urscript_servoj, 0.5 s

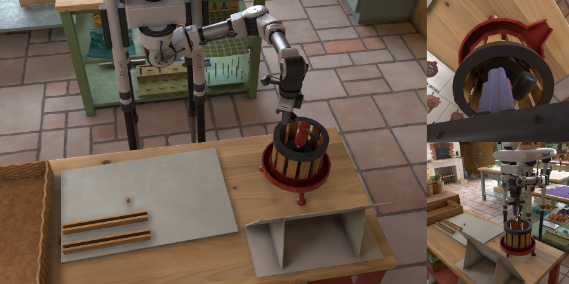R joints -95 103 79 94 76 100 117, 600 376 273, 0 0 -100, -87 49 0, 0. Torso joints 677. Base. Camera 1698 -50 1439, -66 11 -74, 16 99 0
servoj([-1.6517, 1.7961, 1.3726, 1.6362, 1.3319, 1.7476, 2.0500])
rq_move(255)
set_torso([0.677])
set_base([0.000, 0.000, 0.0000])

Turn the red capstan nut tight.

servoj([-1.6977, 1.8007, 1.3820, 1.6135, 1.3334, 1.7480, 1.9634])
set_base([0.000, 0.000, 0.0001])
